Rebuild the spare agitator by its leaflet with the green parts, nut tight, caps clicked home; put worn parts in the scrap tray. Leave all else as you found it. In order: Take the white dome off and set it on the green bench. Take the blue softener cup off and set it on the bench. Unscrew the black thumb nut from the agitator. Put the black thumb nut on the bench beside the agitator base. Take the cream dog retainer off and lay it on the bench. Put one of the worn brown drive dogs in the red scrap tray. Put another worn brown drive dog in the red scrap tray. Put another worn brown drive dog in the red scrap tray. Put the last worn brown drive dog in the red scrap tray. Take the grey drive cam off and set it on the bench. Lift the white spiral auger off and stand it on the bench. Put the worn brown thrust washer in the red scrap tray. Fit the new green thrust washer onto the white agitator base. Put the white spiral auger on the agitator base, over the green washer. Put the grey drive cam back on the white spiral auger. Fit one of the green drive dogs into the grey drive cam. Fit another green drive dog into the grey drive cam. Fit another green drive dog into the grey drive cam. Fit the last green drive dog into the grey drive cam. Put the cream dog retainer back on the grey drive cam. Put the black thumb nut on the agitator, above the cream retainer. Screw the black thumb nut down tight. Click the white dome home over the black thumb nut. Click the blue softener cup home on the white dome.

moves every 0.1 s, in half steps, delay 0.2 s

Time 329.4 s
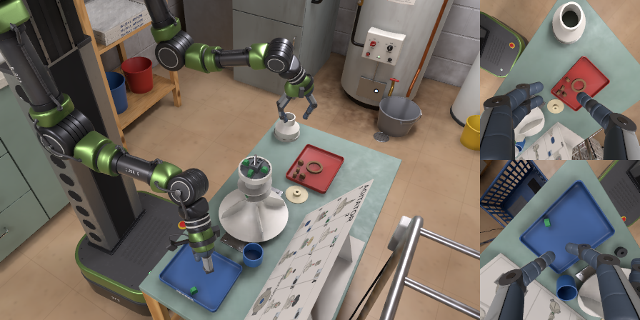C545 R479717378498600502461498592059t500484645i512517647m488604628e393651428 L546692498500600500600500509051t500534646i512467646m488467646e449649526

hold
hold
R497500500
hold
hold
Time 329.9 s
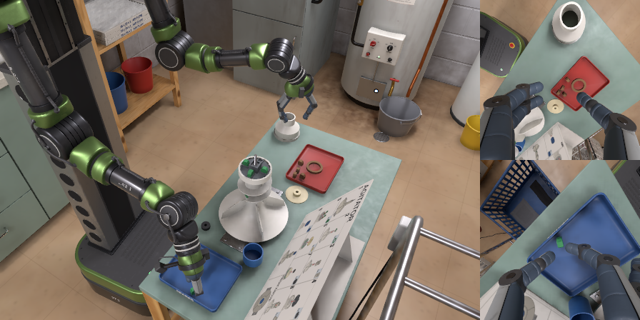C545 R473727369500600500463500593059t500484645i512517647m488604628e393651427 L546692498500600500600500509051t500534646i512467646m488467646e449649526

hold
R497516500500502500500
R497532500
R497544500
R499542501
R499530501
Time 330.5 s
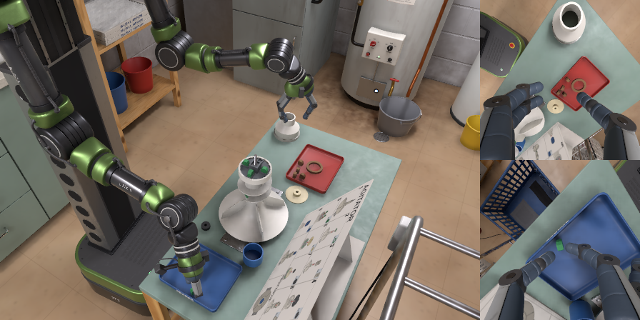C545 R472731369500600500464500593059t500484645i512517647m488604628e393651427 L546692498500600500600500509051t500534646i512467646m488467646e449649526

hold
hold
hold
hold
Rt500506499i500493498
hold
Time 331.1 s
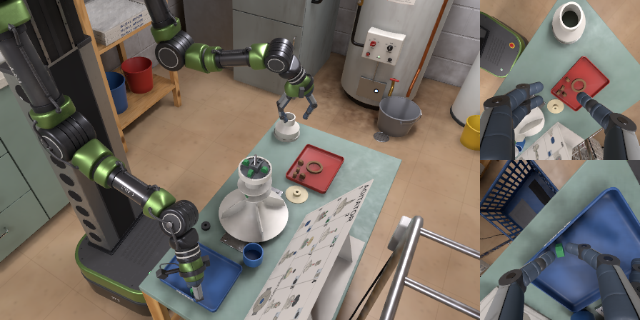C545 R472735369500600500464500593059t500484645i512517647m488604628e395651426 L546692498500600500600500509051t500534646i512467646m488467646e449649526

Rt500506499i500493498
Rt500506498i500494497
Rt500507498i500494497
hold
Ri500494498
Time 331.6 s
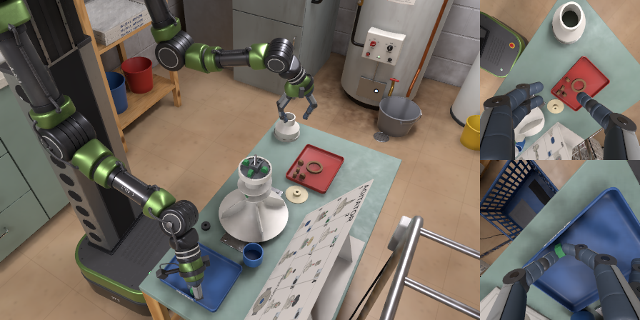C545 R472736369500600500464500593051t500490644i512511645m488604628e395651426 L546692498500600500600500509051t500534646i512467646m488467646e449649526

Rt500504499i500493498
hold
hold
R497482500
R500462503
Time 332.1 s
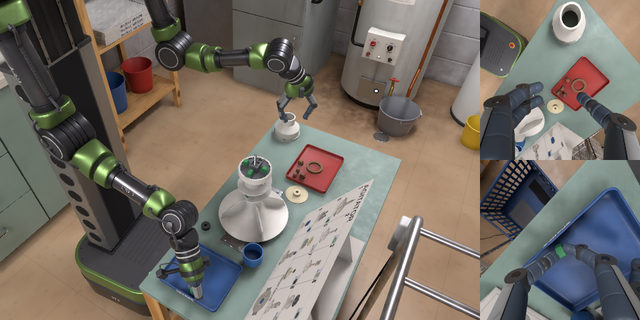C545 R472736369500600500464500593050t500491645i512512646m488604628e395651426 L546692498500600500600500509051t500534646i512467646m488467646e449649526

R506442513500500497500
R517428531499498496500
R533412557499494493500
R547398581500492492500
R558388599502492490500
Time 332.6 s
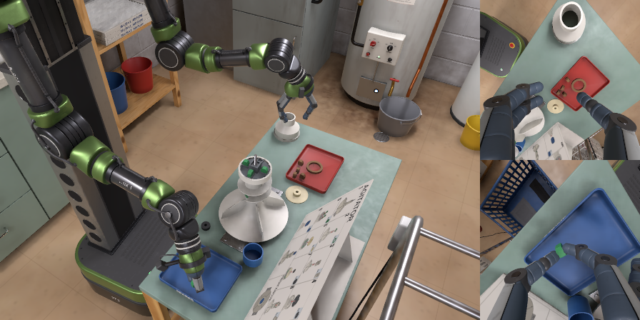C545 R474727372502600500463501593050t500491645i512512646m488604628e393651428 L546692498500600500600500509051t500534646i512467646m488467646e449649526

R563382608502492490500
R563380610501492489500
R564380612501492489500
R564380612501492489500
R564378612501490489500
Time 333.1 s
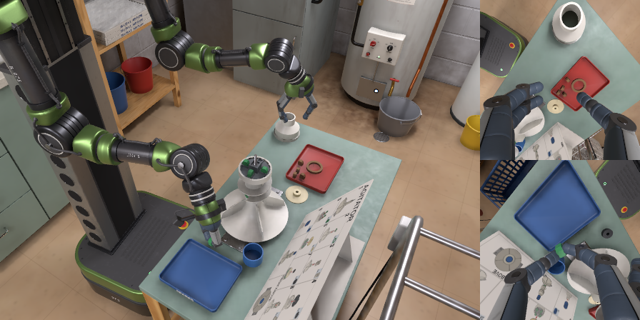C545 R486704391508600499458504591050t500491645i512512646m488604628e390651431 L546692498500600500600500509051t500534646i512467646m488467646e449649526

R564378612501490489500
R564378612502490490500
R564380612502492490500
R563382610500492492500
R562392606499492490500
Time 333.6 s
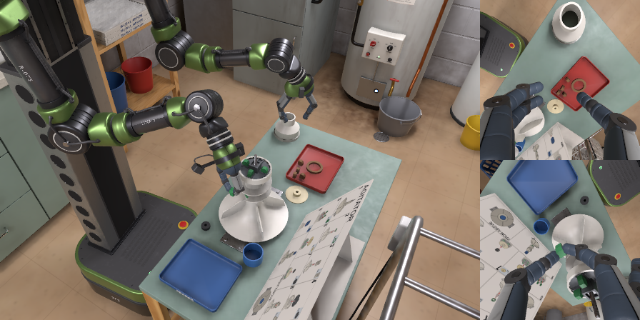C545 R498682412516599500454508588050t500491645i512512646m488604628e398651433 L546692498500600500600500509051t500534646i512467646m488467646e449649526

R556408600499492490500
R548444589501492489500
R539480573501492489500
R529526552501490489500
R520558536499492490500
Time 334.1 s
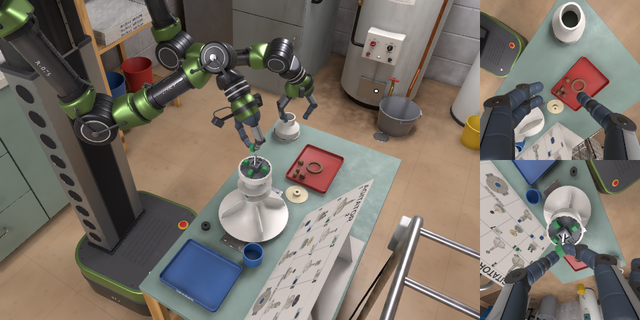C545 R512662434523597500449512585050t500491645i512512646m488604628e412647438 L546692498500600500600500509051t500534646i512467646m488467646e449649526

R509578522499492490500
R502578511
R498556504500496494500
R499530501
hold
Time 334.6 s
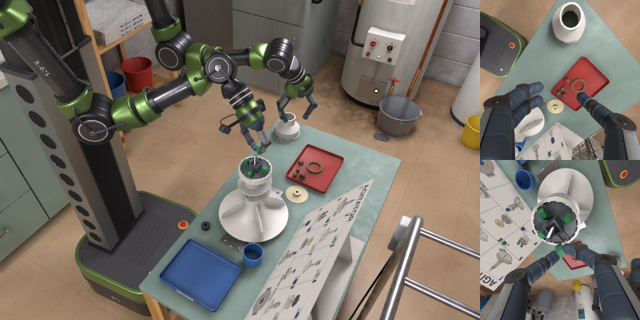C545 R516672440528596501446515583050t500491645i512512646m488604628e409648439 L546692498500600500600500509051t500534646i512467646m488467646e449649526

hold
hold
hold
R496510498499500496500
R494520500497500494500
R494522500497500494500
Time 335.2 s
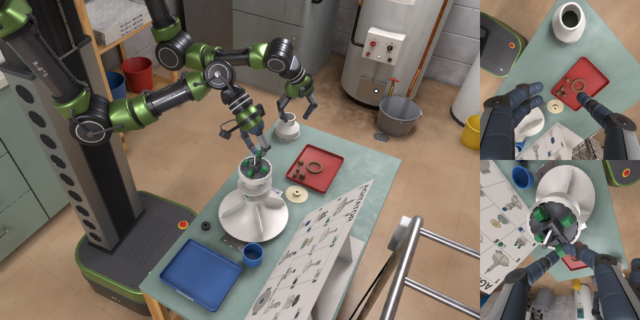C545 R516676441530595501445516582050t500491645i512512646m488604628e407648439 L546692498500600500600500509051t500534646i512467646m488467646e449649526

R494516500
R496510498
R497508500
R496506498
R493504498
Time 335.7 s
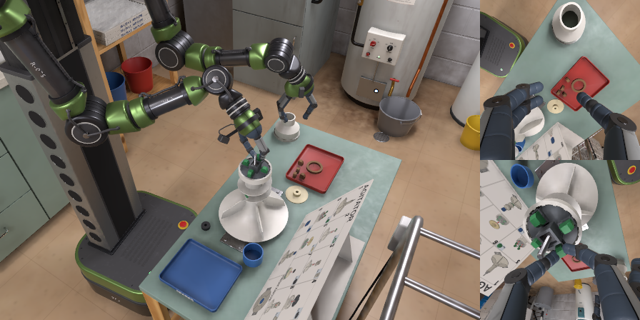C545 R515680441532595500446518582050t500491645i512512646m488604628e405649438 L546692498500600500600500509051t500534646i512467646m488467646e449649526

R490502498
R490500498501502501500
R494502500499502511500
R500502500499502523500
R506504500500500533500
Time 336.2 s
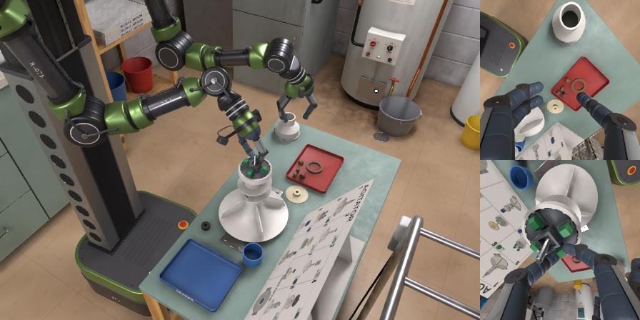C545 R514680440532595500446518582050t500491645i512512646m488604628e404649438 L546692498500600500600500509051t500534646i512467646m488467646e449649526

R507504499501500537500
R507504499501500537500
R507504499501500537500
R503504500502500528500
R503502500501500518500
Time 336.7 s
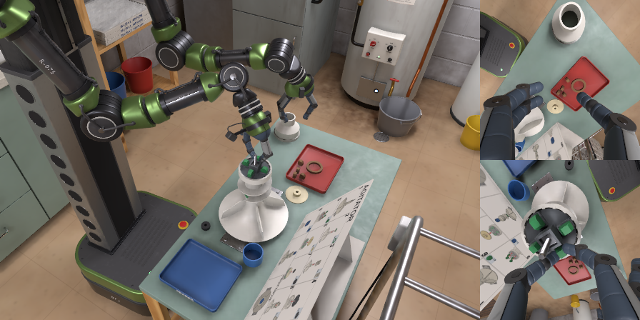C545 R516681440513599500444508582050t500491645i512512646m488604628e415646440 L547692498500600500600500509051t500534646i512467646m488467646e449649526

R500504500499500511500
R500504500501500507500
hold
R500502500500500503500
hold
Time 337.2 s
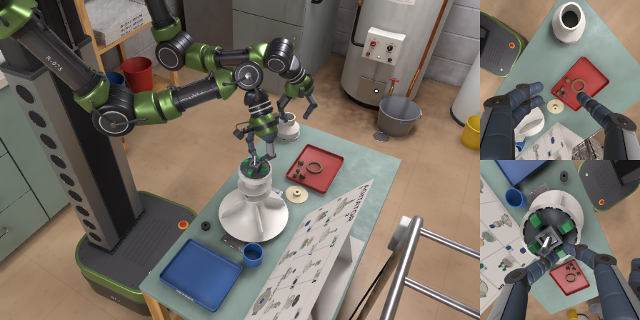C545 R516682440499600500443499582050t500491645i512512646m488604628e423642441 L546692498500600500600500509051t500534646i512467646m488467646e449649526

hold
hold
Rt500496500i500503500
Rt500497499
Rt500497499
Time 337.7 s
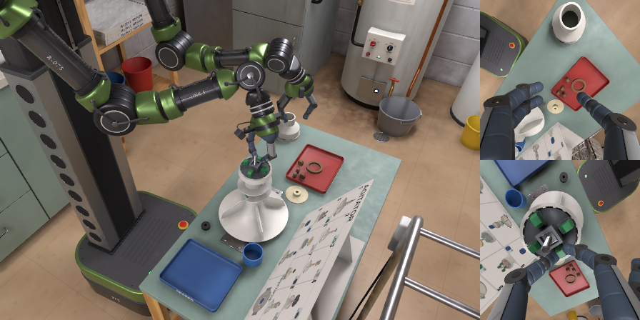C545 R517682440498600500443499582050t500491645i512512646m488604628e424642441 L546692498500600500600500509051t500534646i512467646m488467646e449649526

Rt500497499i500503499
R497498500t500497501i500503500
Ri500502501
hold
hold
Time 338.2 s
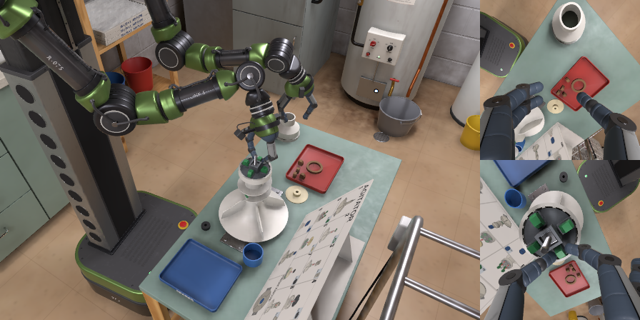C545 R517683440498600500443499582058t500485645i512516646m488604628e424642441 L546692498500600500600500509051t500534646i512467646m488467646e449649526

hold
R499476499
R497460500
R497458500t500499500
hold
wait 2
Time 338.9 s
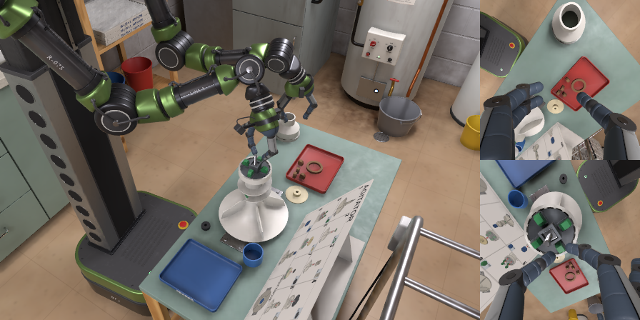C545 R517678440498600500443499582059t500484645i512517646m488604628e424642441 L546692498500600500600500509051t500534646i512467646m488467646e449649526

hold
R499474499t500485501i500518500m500473516 L498496489500506500500
R496448498t500479500i500519500m500436520 L498500474499512499500
R489422494501502499500 L501526448499520499500
R478416490m500462504 L504558421500528500500
R463430483500504500500t500497500m500483498 L503588397500532500500
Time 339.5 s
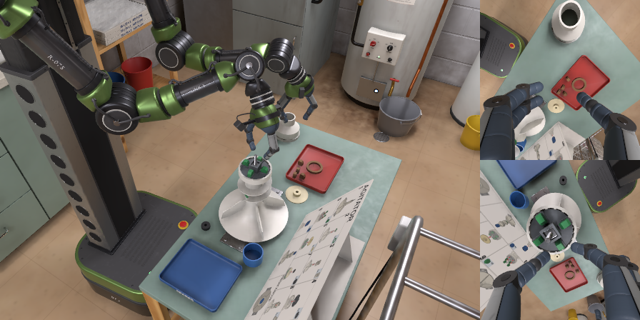C545 R517674440498600500443499582063t500472646i512529647m488576644e425641441 L546692496500600500600500506051t500534646i512467646m488467646e449649526

R447458475 L505604384500536500500
R428500466500504500500m500496499 L504610377499538499500
R411540459 L504612377499538499500
R397574453500504500500 L504608380499536499500
R390598451 L504602388499534499500
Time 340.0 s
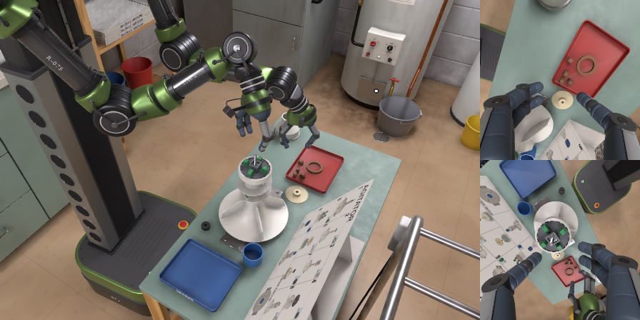C545 R509663437499600500445499584056t500463645i512536646m488536646e422643440 L548708477499600500599501484051t500534646i512467646m488467646e454647520

R392616453499504499500 L503590411499530499500
R399626454 L500574438499524499500
R411632462499504499500 L497548467
R424638467 L498524486499508499500
R436644474499504499500
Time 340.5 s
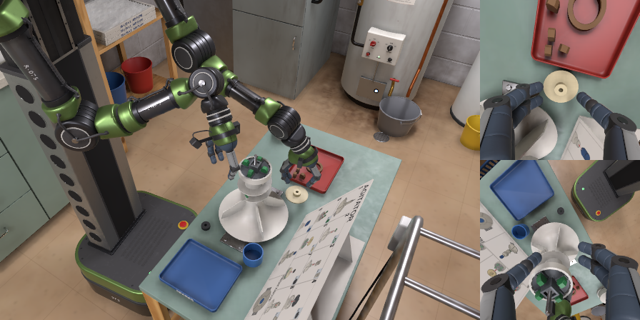C545 R489682427499600500447499585055t500463645i512536646m488535646e397651435 L549728457499600501593501463051t500534646i512467646m488467646e467638508

R449650479
R464654487
R476650492500502497500
R486632497
R493606498501502499500
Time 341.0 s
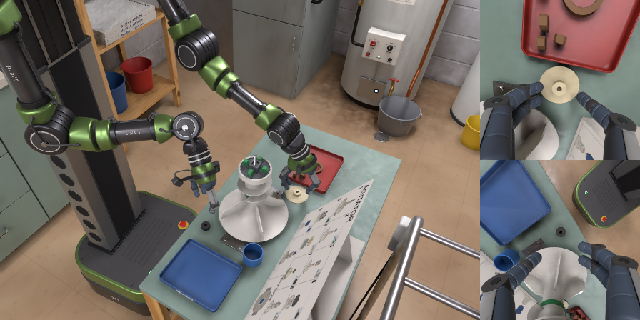C545 R477711422499600500449500586055t500463645i512536646m488535647e382652434 L549732455500600500591500459051t500534646i512467646m488467646e469636505

R497566500500502500500
hold
hold
hold
hold
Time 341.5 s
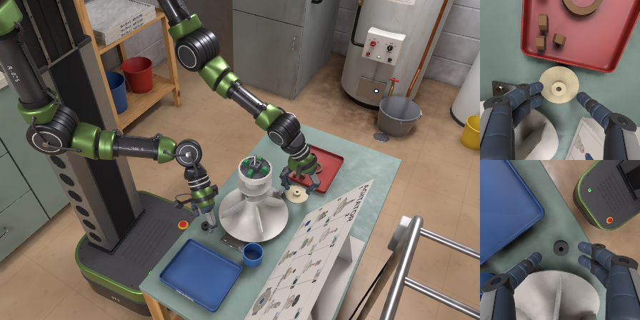C545 R475731421500600500450500587055t500463645i512536646m488535647e383652434 L549732455500600500591500459051t500534646i512467646m488467646e469636505

hold
hold
L499498501
L498498504
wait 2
L499498501
hold
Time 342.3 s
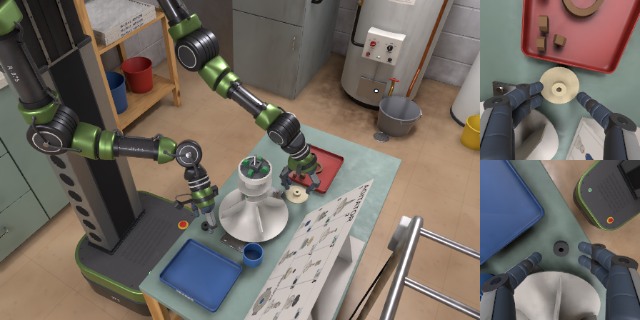C545 R475731421500600500450500587055t500463645i512536646m488535647e384652434 L549732455500600500591500459051t500534646i512467646m488467646e469636506

R499500501
Lt500496500i500504500m500503500
L497504500t500495500m500504500
L497512500t500495500i500505500m500504500
L499518501t500495500i500504500m500504500
L499522501t500495500i500505500m500504500
L499522501t500495500i500504500m500504500
L497520503t500495500i500504500m500504500
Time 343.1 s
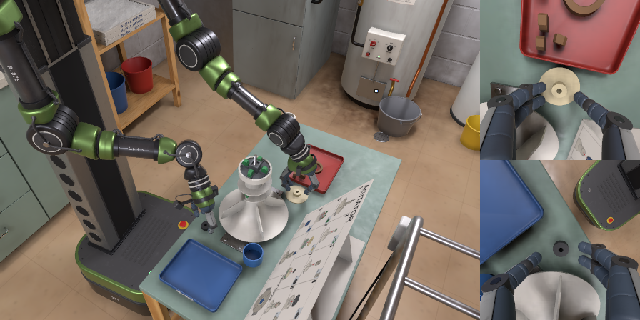C545 R475732421500600500450500587055t500463645i512536646m488535647e384652434 L549733455500600500591500459041t500529646i512471646m488471646e470635505

L499512501499500499500t500495500i500504500m500504500
Lt500495500i500504500m500504500
Lt500495500i500504500m500504500
Lt500495500i500504500m500504500
Lt500495500i500504500m500504500
